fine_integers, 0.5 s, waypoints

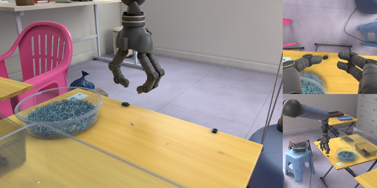R 643 -508 602, 1 0 -100, 0 100 0, 42, tips 0 -33 158, 15 31 160, -15 31 160. Camera 1176 -109 877, -75 -53 -40, -57 82 -1
64334,-50833,60173,-25,31346,-66,4174,0,-3296,15807,1517,3128,15995,-1517,3129,15995

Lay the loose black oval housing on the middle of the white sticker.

65276,-51364,59460,328,31356,-42,3036,0,-2696,15807,1517,2628,15995,-1517,2629,15995
